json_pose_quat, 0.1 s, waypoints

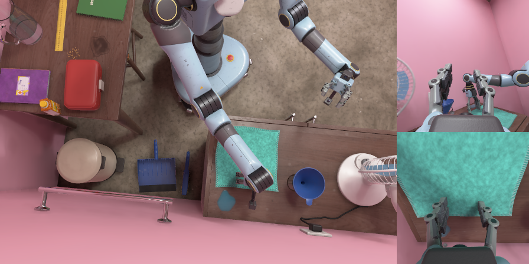R 634 -330 819, -1 0 -100, 68 73 -1, 64. L 584 38 1053, 9 -79 61, -94 -26 -20, 48. Camera 497 -477 2055, -11 9 -99, 64 77 0
{"right": {"position": [0.634, -0.330, 0.819], "rotation": [0.005, -0.367, -0.930, 0.004], "gripper": 0.064}, "left": {"position": [0.584, 0.038, 1.053], "rotation": [0.507, 0.290, -0.334, 0.740], "gripper": 0.048}}

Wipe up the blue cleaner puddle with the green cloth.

{"right": {"position": [0.632, -0.329, 0.809], "rotation": [0.003, -0.368, -0.930, -0.002]}, "left": {"position": [0.584, 0.037, 1.053], "rotation": [0.508, 0.293, -0.336, 0.737]}}
